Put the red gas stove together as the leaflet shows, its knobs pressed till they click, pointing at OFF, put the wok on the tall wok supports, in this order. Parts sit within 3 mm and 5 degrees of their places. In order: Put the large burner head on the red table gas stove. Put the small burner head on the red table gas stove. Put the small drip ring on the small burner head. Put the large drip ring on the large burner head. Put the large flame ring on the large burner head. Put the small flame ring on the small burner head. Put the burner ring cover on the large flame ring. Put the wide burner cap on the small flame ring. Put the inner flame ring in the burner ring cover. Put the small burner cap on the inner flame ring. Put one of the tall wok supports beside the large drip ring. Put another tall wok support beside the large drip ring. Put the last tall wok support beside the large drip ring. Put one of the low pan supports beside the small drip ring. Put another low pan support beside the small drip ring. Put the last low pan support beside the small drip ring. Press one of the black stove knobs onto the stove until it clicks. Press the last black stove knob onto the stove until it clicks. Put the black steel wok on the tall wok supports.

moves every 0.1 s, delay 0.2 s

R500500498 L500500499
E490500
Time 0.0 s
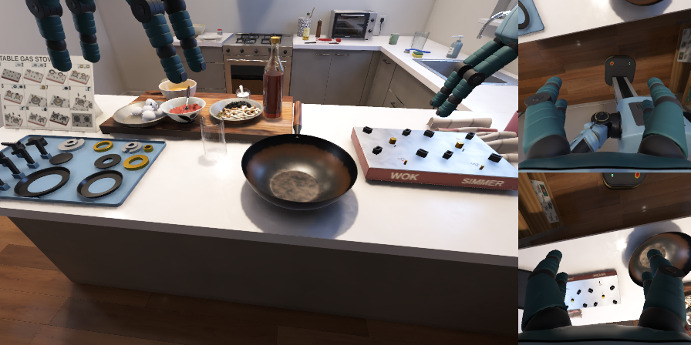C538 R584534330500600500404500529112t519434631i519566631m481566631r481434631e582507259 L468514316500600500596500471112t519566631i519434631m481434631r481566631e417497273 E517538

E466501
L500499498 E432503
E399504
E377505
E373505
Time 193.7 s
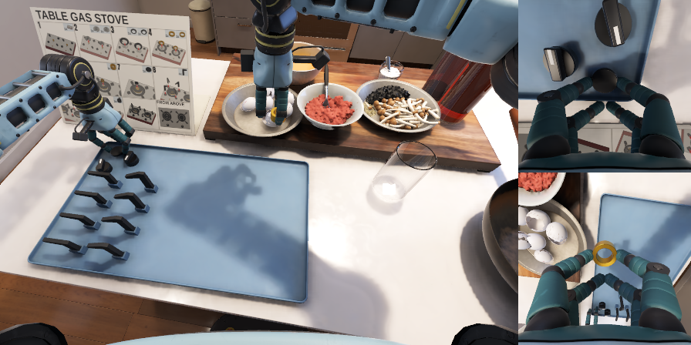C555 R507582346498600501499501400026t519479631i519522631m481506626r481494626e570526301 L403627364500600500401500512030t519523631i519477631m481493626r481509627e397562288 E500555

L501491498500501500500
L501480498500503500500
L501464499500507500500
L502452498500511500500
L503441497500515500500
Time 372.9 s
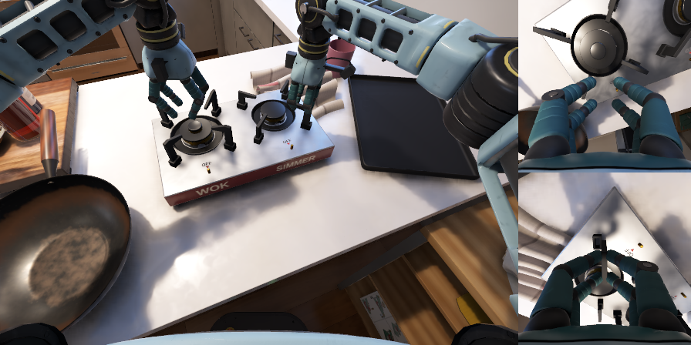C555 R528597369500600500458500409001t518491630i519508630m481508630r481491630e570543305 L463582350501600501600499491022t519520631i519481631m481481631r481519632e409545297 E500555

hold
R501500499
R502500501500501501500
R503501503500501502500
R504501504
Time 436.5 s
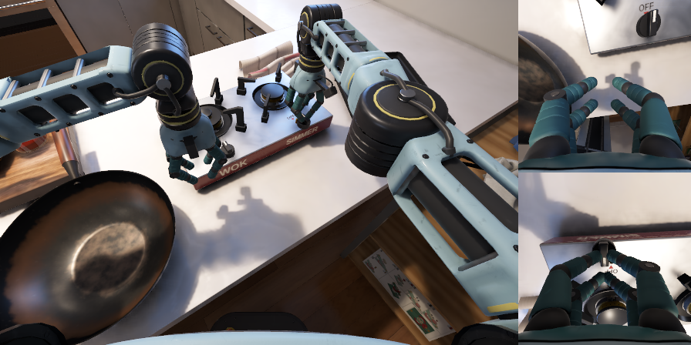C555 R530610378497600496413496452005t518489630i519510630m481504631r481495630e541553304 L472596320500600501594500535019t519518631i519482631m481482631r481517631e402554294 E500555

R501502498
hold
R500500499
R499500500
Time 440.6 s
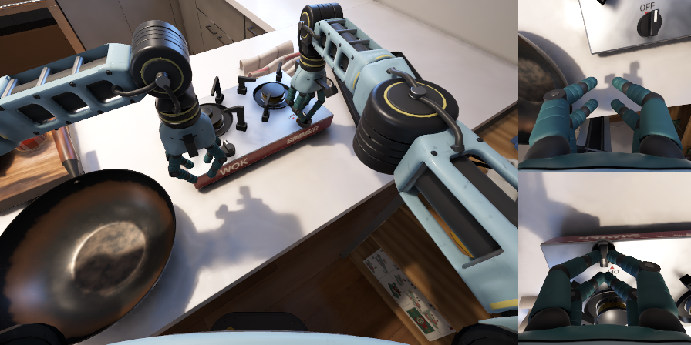C555 R531610378498600496413497452005t518489629i519510630m481504631r481495630e545553305 L472595320500600501594499535019t519518631i519482631m481482631r481517631e402554294 E500555

hold
hold
R501499498
R501497497
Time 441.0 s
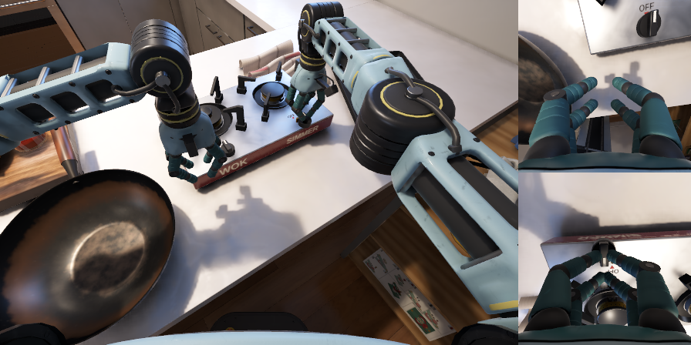C555 R531610378498600497413496452005t518489629i519510630m481504631r481495630e543553304 L472595320500600501594499535019t519518631i519482631m481482631r481517631e402554294 E500555

R501496497
R501495497
hold
hold
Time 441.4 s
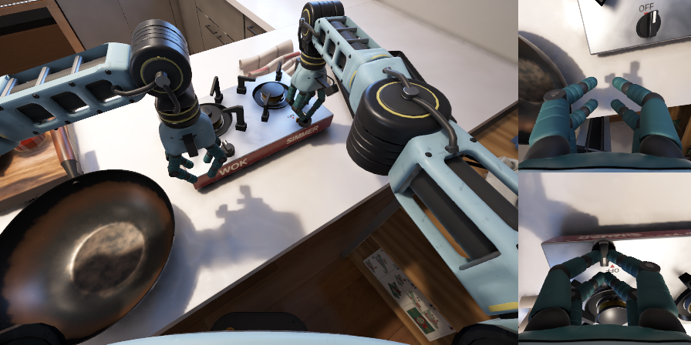C555 R531609378497600497413496452005t518489629i519510630m481504631r481495630e542552303 L472595320500600500594500535019t519518631i519482631m481482631r481517631e402554293 E500555

hold
hold
R501499497
hold
R501500496
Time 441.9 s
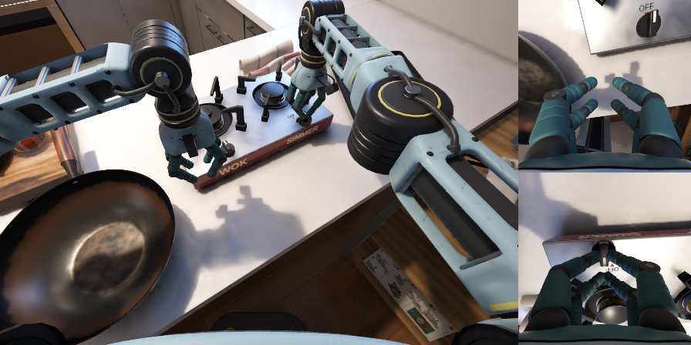C555 R531609378497600497413496452005t518489629i519510630m481504631r481495630e542552304 L472595320500600501594499535019t519518631i519482631m481482631r481517631e402554293 E500555

R501502496
R501504496
R501505496
R501505496
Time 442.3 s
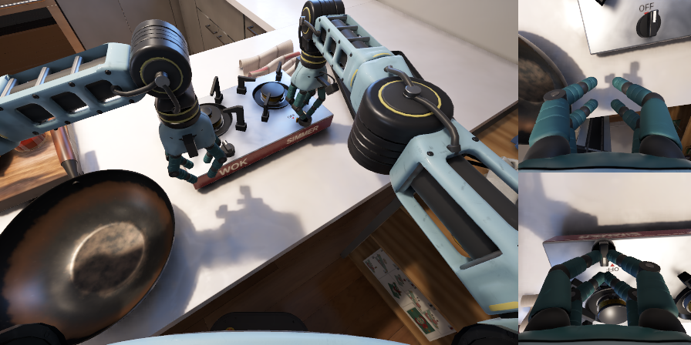C555 R531609378497600497413496452005t518489629i519510630m481504631r481495630e542552303 L472595320500600501594500535019t519518631i519482631m481482631r481517631e402554293 E500555

R501506496
R501507497
R501509497
R501510497
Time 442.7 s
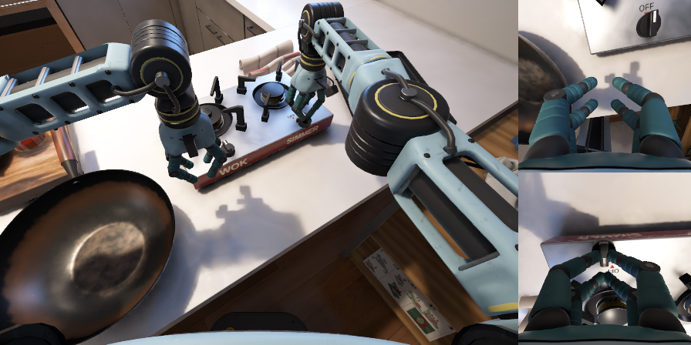C555 R531610378497600497413496452005t518489629i519510630m481504631r481495630e542553304 L472595320500600501594499535019t519518631i519482631m481482631r481517631e402554293 E500555

R501512497
R501514497
R500516498e515507503
R502500498e500501500
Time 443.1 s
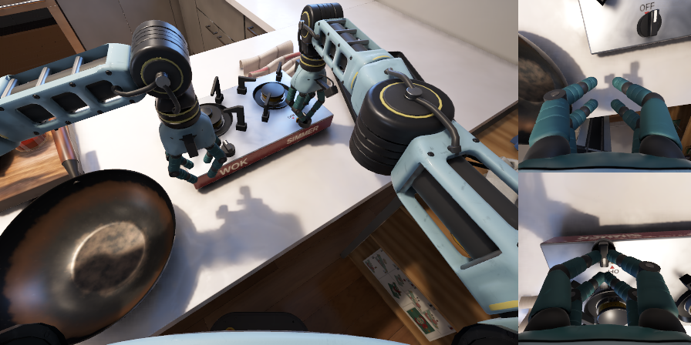C555 R531610379498600497413497452005t518489629i519510630m481504631r481495630e544553304 L472595320500600501594499535019t519518631i519482631m481482631r481517631e402554294 E500555

hold
hold
R501500499
hold
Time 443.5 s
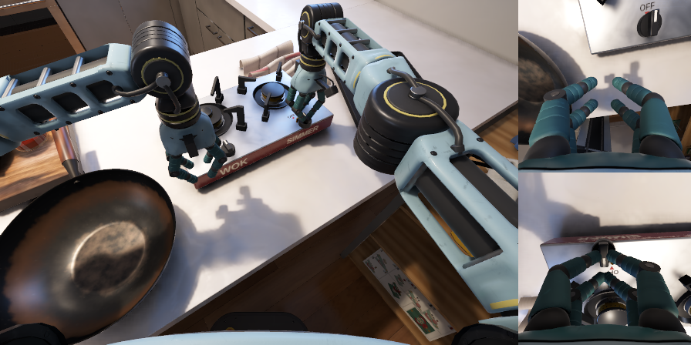C555 R531610378498600496413496452005t518489629i519510630m481504631r481495630e544553304 L472595320500600501594499535019t519518631i519482631m481482631r481517631e402554294 E500555

hold
R501499497
R501498497
hold
